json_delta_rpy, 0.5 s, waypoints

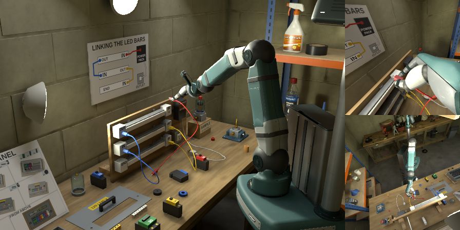R 272 -580 326, 70 -40 -59, -51 -86 -3, 2, tips 17 35 124, 16 59 126, 7 45 63. Base. Camera 581 1018 822, -17 -93 -33, -98 18 0

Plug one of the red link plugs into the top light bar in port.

{"arm": {"position": {"x": -28.5, "y": -40.3, "z": -79.4}, "rotation": {"roll": 8.6, "pitch": 5.7, "yaw": -0.8}, "grip": 0.00, "thumb": {"thumb_x": 1.0, "thumb_y": 8.3, "thumb_z": -2.9}, "index": {"index_x": 0.7, "index_y": -9.0, "index_z": -3.0}, "middle": {"middle_x": 0.0, "middle_y": 0.0, "middle_z": -1.0}}}
